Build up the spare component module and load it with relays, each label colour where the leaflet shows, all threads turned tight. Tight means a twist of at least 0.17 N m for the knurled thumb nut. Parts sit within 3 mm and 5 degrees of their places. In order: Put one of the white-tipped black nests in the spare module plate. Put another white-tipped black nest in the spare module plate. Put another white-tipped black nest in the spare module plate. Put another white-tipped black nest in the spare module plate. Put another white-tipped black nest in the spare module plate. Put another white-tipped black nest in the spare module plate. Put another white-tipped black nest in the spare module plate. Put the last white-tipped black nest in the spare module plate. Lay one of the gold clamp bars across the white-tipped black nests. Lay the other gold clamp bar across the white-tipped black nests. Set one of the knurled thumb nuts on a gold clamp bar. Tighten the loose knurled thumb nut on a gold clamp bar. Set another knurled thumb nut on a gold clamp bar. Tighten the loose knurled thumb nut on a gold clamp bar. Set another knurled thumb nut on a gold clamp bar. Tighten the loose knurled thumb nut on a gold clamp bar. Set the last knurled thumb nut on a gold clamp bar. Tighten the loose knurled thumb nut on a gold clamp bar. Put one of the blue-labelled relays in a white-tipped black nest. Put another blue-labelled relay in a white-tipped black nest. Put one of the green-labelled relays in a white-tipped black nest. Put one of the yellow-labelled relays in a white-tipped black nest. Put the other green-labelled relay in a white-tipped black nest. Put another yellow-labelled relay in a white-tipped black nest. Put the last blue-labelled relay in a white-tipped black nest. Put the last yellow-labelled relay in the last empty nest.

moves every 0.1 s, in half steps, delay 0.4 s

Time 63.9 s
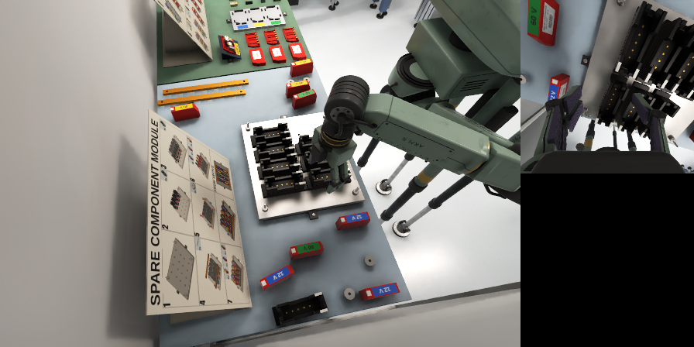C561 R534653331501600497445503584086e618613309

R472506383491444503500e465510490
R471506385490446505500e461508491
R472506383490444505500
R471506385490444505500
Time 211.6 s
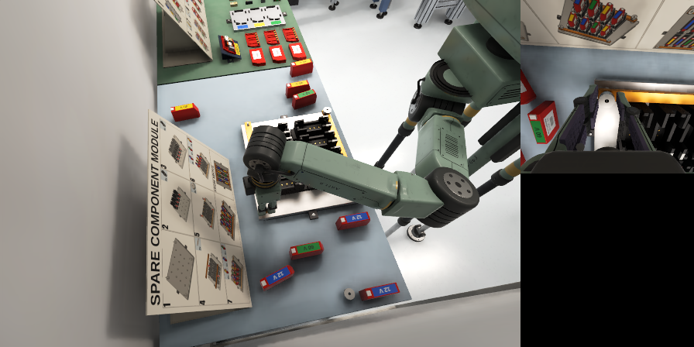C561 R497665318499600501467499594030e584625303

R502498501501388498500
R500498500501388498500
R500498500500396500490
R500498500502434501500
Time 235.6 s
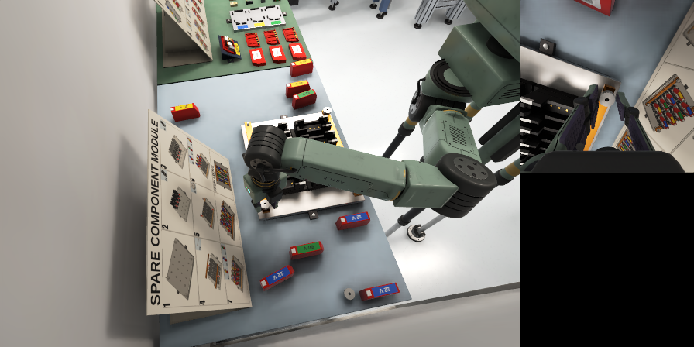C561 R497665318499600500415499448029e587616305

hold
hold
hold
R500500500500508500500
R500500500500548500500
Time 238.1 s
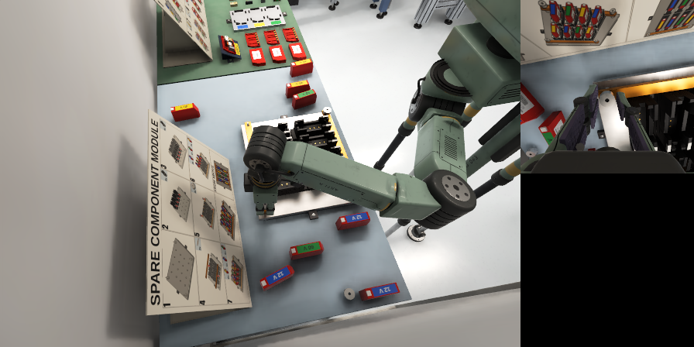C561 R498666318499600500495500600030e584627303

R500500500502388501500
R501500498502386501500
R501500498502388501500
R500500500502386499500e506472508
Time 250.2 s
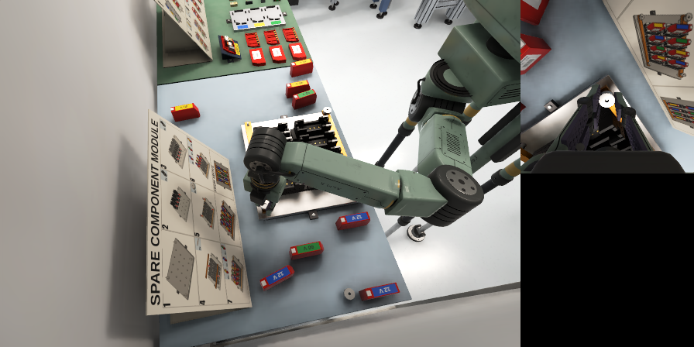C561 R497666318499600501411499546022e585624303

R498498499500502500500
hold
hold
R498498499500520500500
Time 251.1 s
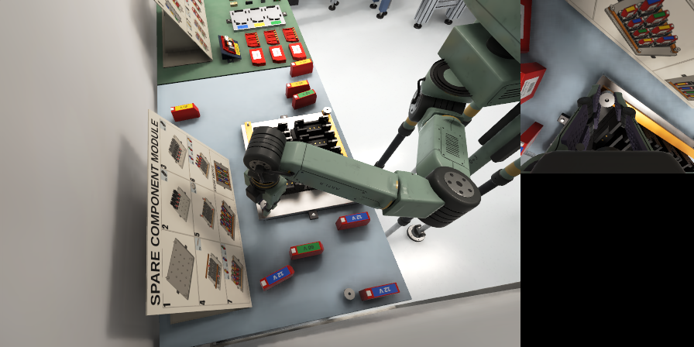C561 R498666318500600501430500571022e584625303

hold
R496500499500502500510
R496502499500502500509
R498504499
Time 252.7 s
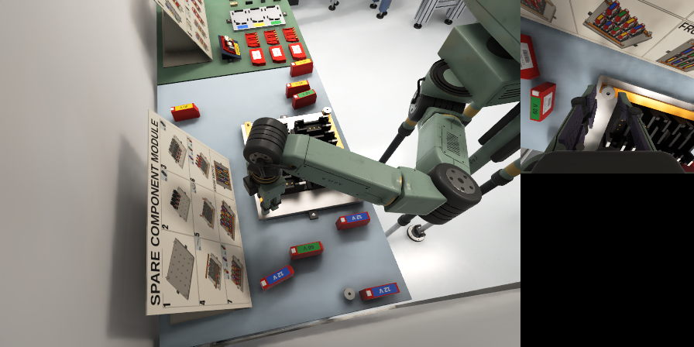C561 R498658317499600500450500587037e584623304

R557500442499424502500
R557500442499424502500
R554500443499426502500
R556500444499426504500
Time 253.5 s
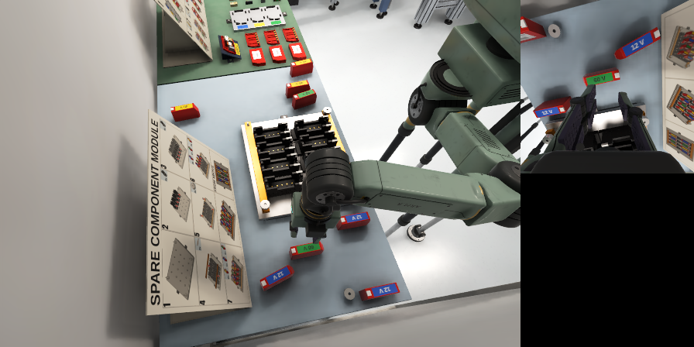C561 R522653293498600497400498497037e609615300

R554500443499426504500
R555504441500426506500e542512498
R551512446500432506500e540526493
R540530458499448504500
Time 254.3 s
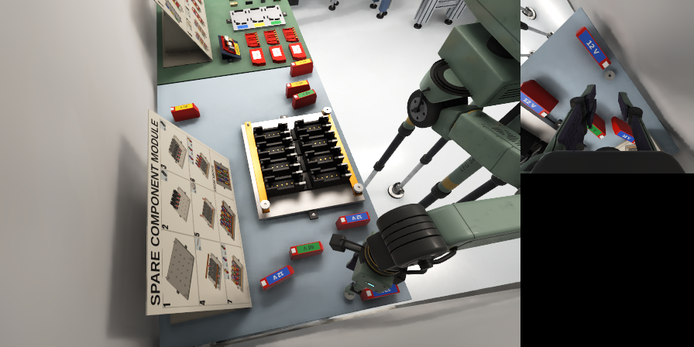C561 R546655269496600493459492409037e631615300

hold
R500500500
hold
hold
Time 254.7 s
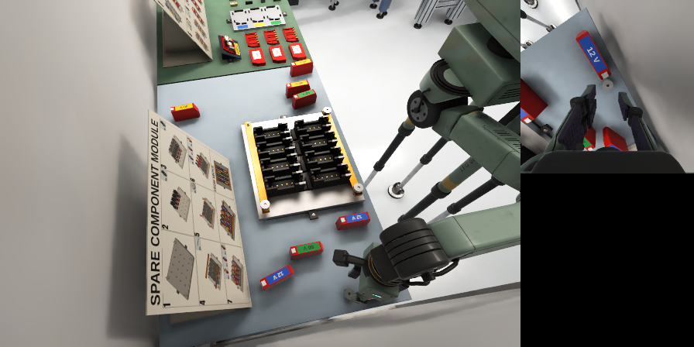C561 R548660267497600492467491406037e633618300

hold
R501520498
R501542496
R500556494
R497560495
R497550497
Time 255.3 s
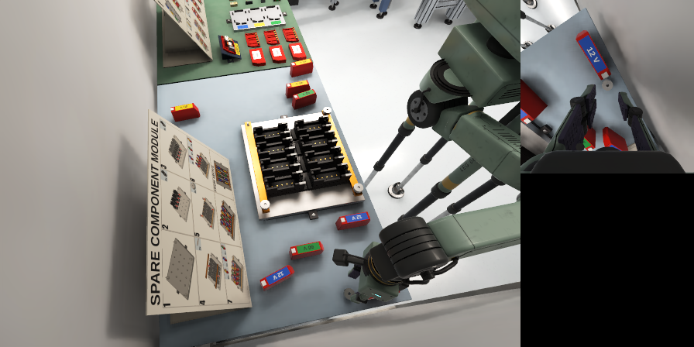C561 R548660267497600492467491406037e633617300

R499540498
R501522498
hold
hold
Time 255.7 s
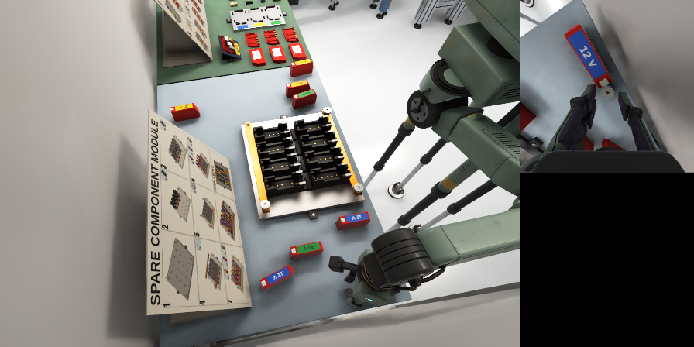C561 R548671266497600492467491406037e634622298

R499500502500500500479
hold
hold
hold
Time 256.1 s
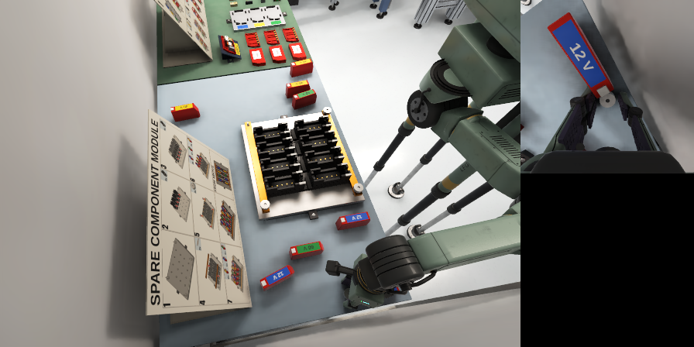C561 R547676265497600492467491406037e635625298

hold
hold
hold
R500498500500500500492
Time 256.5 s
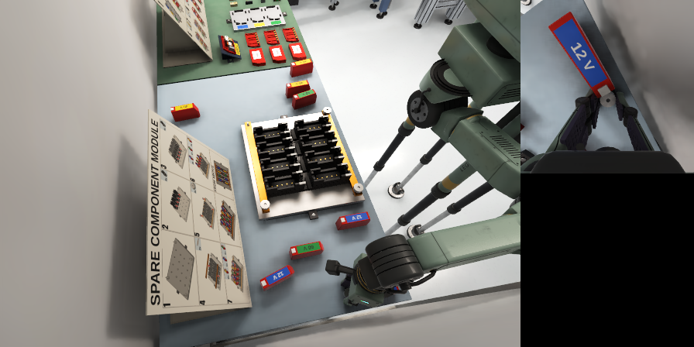C561 R547676265497600491467491406023e635625298

hold
hold
hold
hold
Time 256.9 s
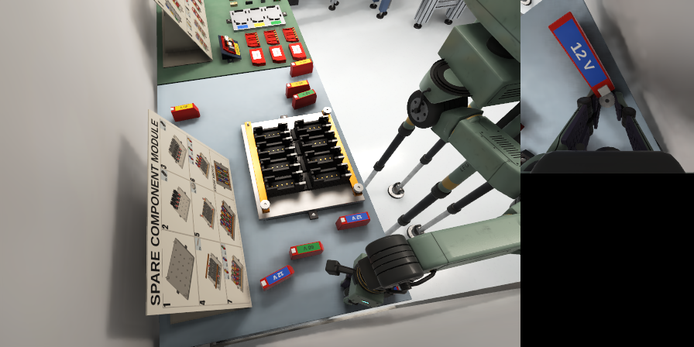C561 R547676265497600492467491406022e635625298

hold
R501466502
R500432506
R497412516502496501500
R491416531502486501500
R472442560502466499500
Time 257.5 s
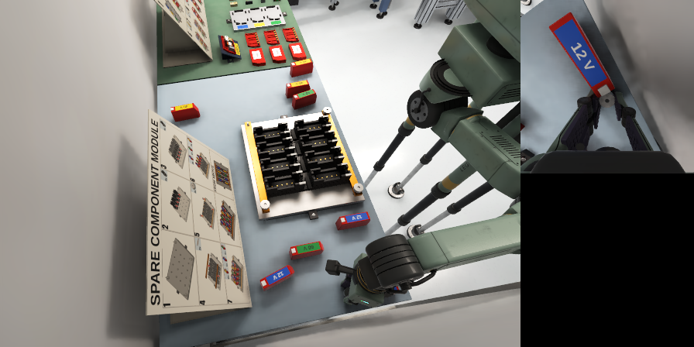C561 R547676265497600492467491406022e635625298

R454472593504448499500
R444490606504440501500e457494498
R442494610506436502500e451500496
R443496608506436502500e441504495
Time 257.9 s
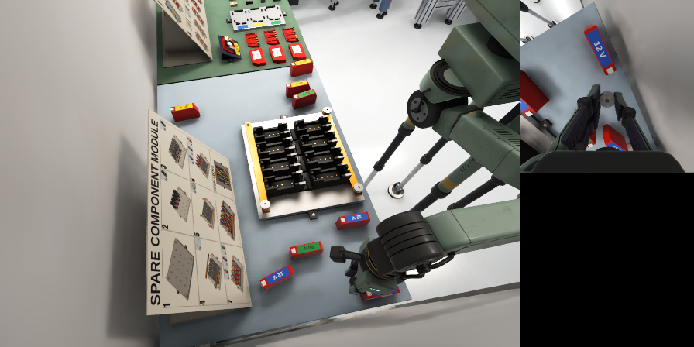C561 R546658271497600492475492403022e633617300

R442496610504436501500e437498500
R442496612504436501500e435482510
R442496610504436499500
R442496610504434499500e424484517
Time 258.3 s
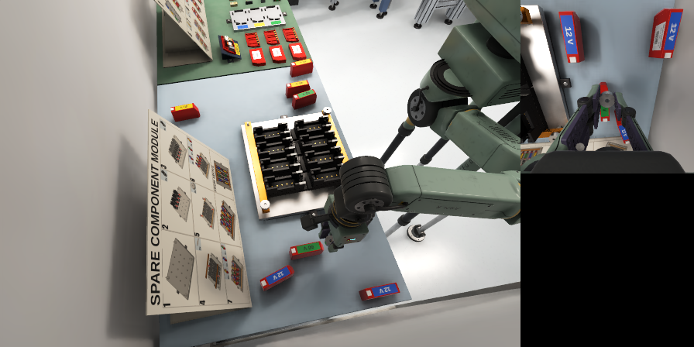C561 R534655294500600494520494402022e624612301

R442496610504434501500e420494518
R442496610502434501500e415504521
R442494610502436499500e412500528
R443496608502436499500e409506532
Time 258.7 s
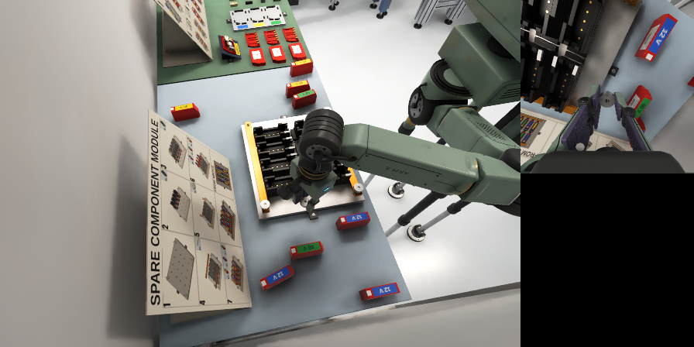C561 R521654318502600497563496423022e609609303

R443496608501436498500e411502540
R443496608501436498500e416490552
R444494606501436498500e415500554
R442494610501434498500e415504560
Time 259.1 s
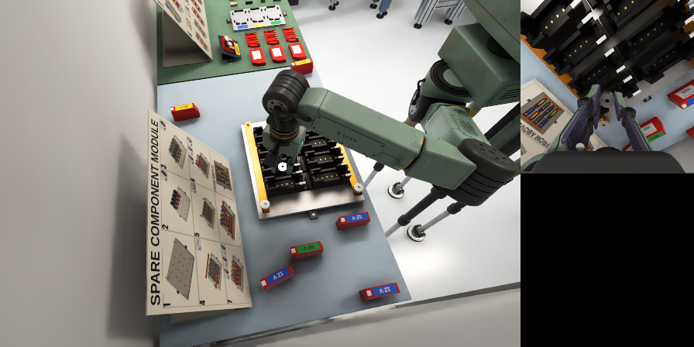C561 R508653342504600499592496462022e590608308

R442500610499436496500
R450510598499444498500
R460522580500454500500
R475536549500470500500
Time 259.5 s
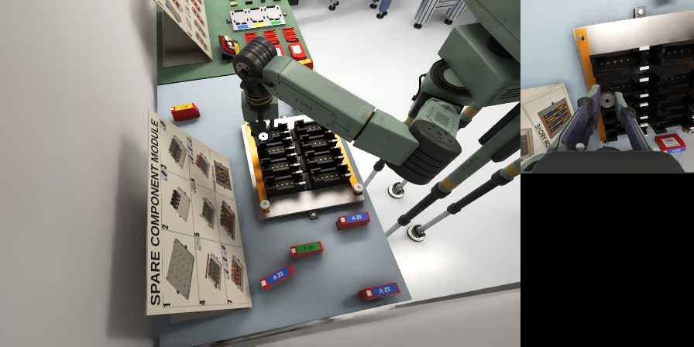C561 R495652366506600502599494510022e571608318

R489542517500486500500
R498526501
R501508498
hold
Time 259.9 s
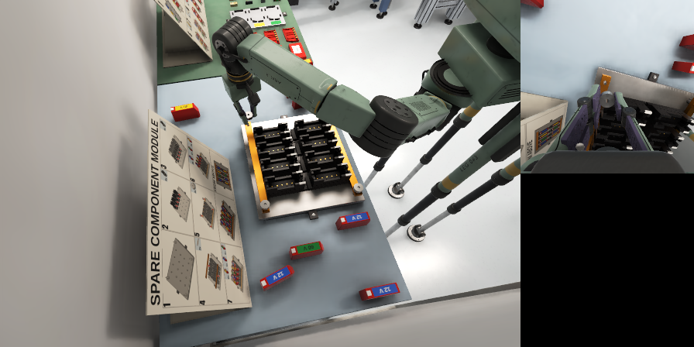C561 R485655386508600504588491546022e556607333

hold
hold
R501504498
R502508499500502500500
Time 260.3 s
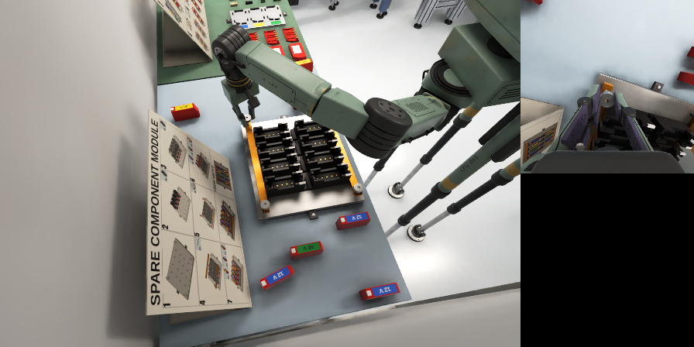C561 R484660387507600504587492549022e554609334

R502512501
R500516500
R500518500
R500520500
hold
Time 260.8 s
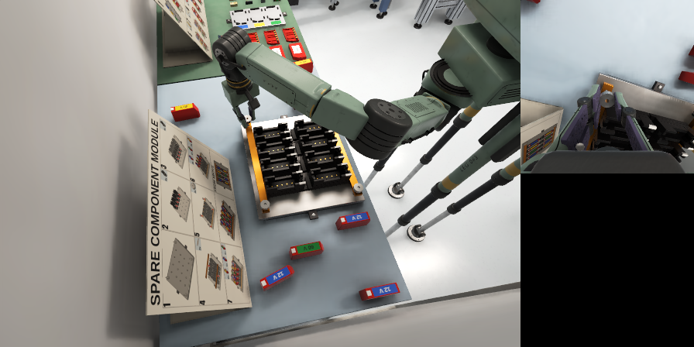C561 R485661387507600504587492549022e554609333

hold
R501502498
hold
hold
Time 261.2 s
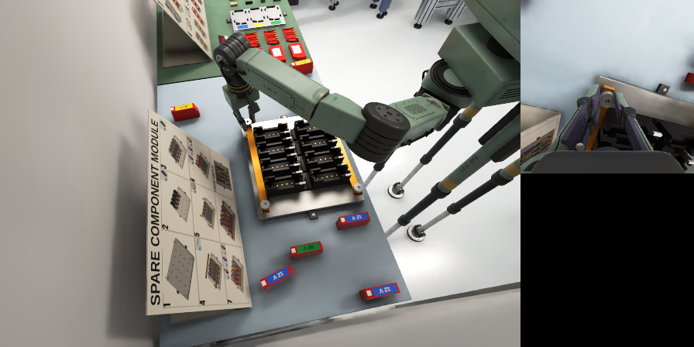C561 R484665387507600504587492549022e554611333

R501502498500500500510
R501502498501500498509
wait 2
R499498502499500504500
R500498500496500507500
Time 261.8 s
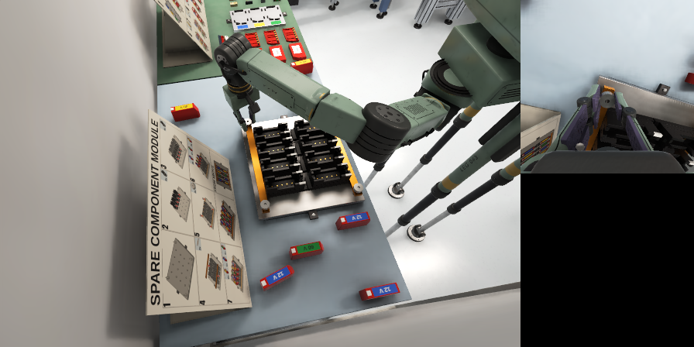C561 R485665387507600504587492549024e554611333

R502498499495500509500
R502496501495500509500
R499498502496500507500
hold
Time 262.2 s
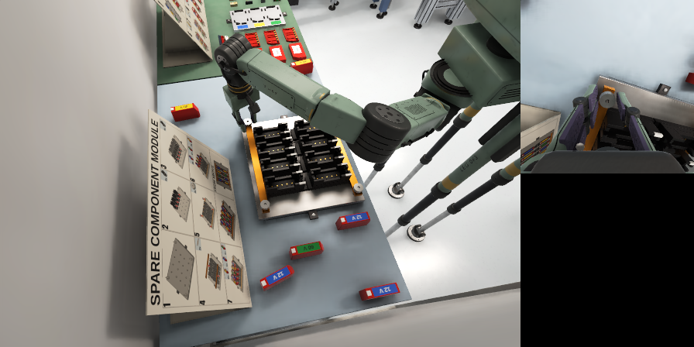C561 R485665387506600503587493549031e554611333

R500500500500500500489
hold
hold
hold
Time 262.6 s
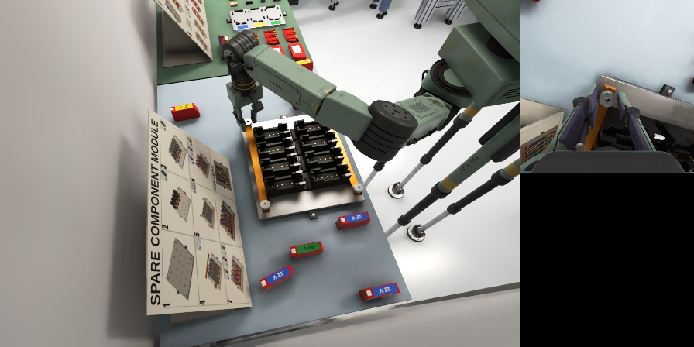C561 R485665387500600500587500549031e556609332

R500500500500526500500
R500500500500574500496
R500502500500608500500
R500502500500618500500
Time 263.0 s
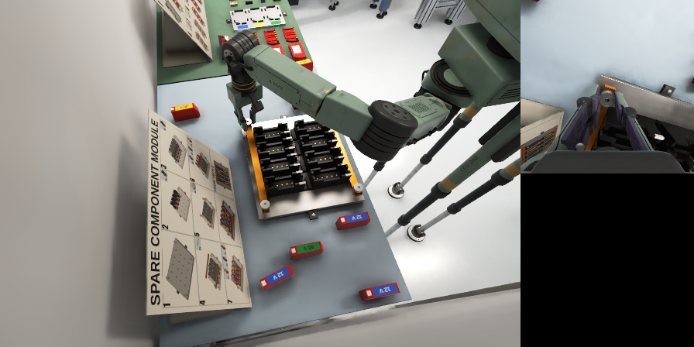C561 R485665387501600500587500549023e556609332

R500502500500618500500e488536492
R500502500500618500500
R500502500500616500500
R500502500501620498500
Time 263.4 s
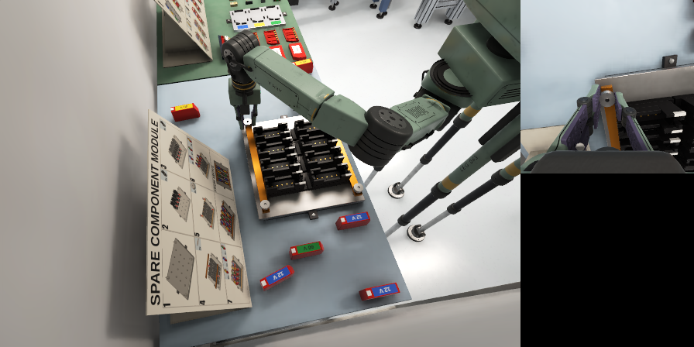C561 R485665387500600500600500492022e555612331

R500502500501620498500
R501502498500618500500
R501502498500616500500
R501502498500616500500
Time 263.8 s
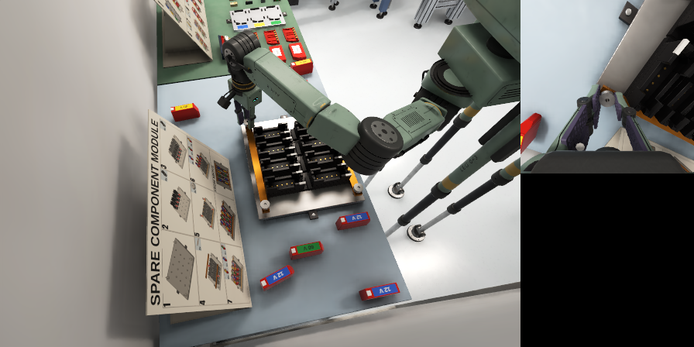C561 R485665387500600499556500417022e553618329

R501502498500618500500e500498500
R501502498501618498500
R501502498498616499500
R501502498498620499500e502494501
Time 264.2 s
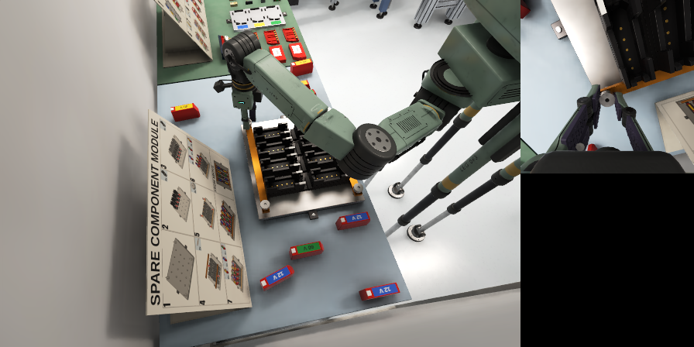C561 R485665387500600500470499405022e551623329

R501502498500592500500
R501502498500544500500e502492501
R501502498499512498510
R501502498500502500507
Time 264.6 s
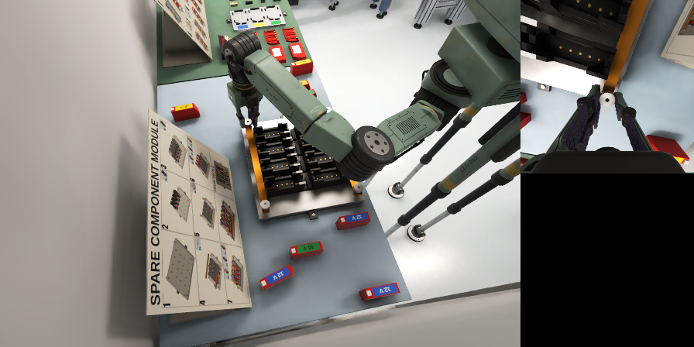C561 R485665387499600500407499464022e551625329

hold
R500498500500498500500
R499498502498472499500
R499500502500426500500
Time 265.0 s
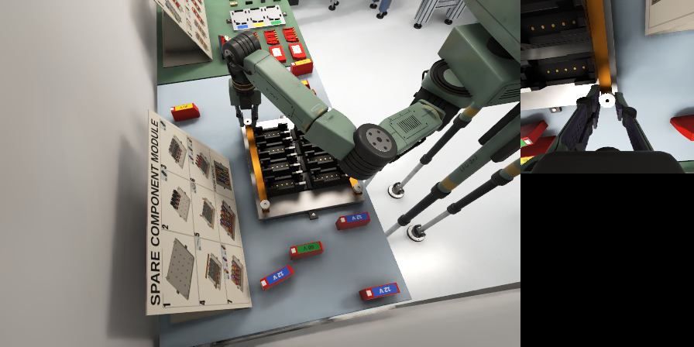C561 R485665387500600500400500495026e551623329

R500500500500394500500
R501500498500384500500
R500498500500380500500
R500498500500382500500
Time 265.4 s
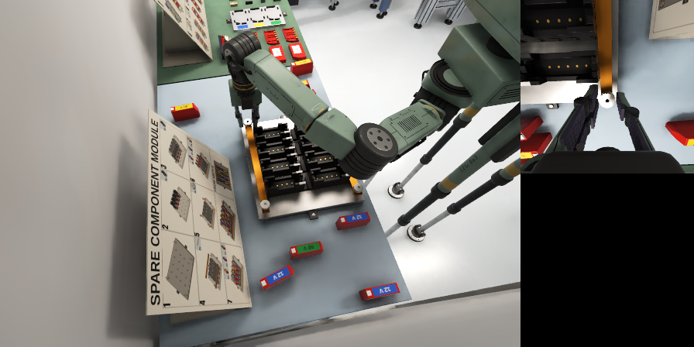C561 R485665387500600499402499478029e552622329

R500498500500382500500
R500500500502384501500e506484502
R500500500500382500500e501500498
R500500500500382500500
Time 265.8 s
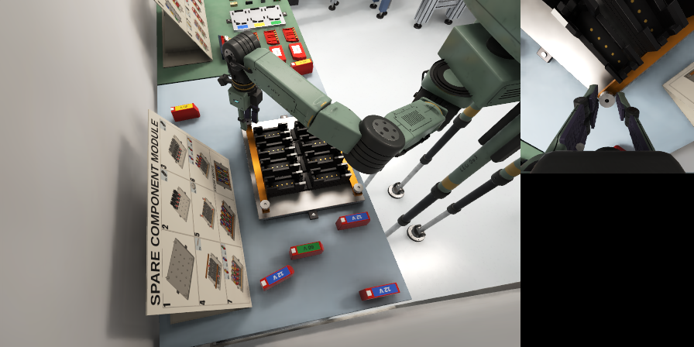C561 R485665387500600499455499411029e553617330

R500500500500380500500e498504499
R500498500500380500500
R500500500500384500500e500500500
R500498500500384500500e499506498
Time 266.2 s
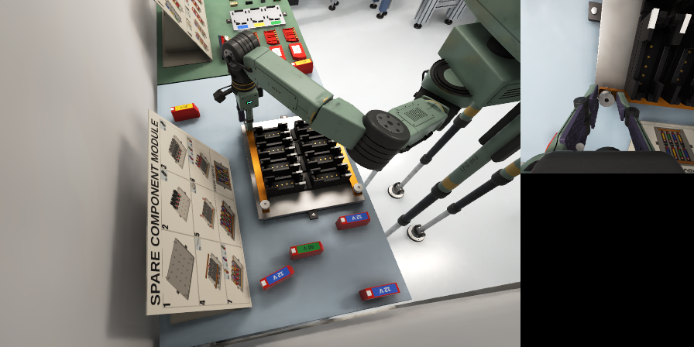C561 R485665387500600500541500409029e554614330

R500500500500382500500
R500500500500382500500
R500498500500406500500
R500500500500456500500
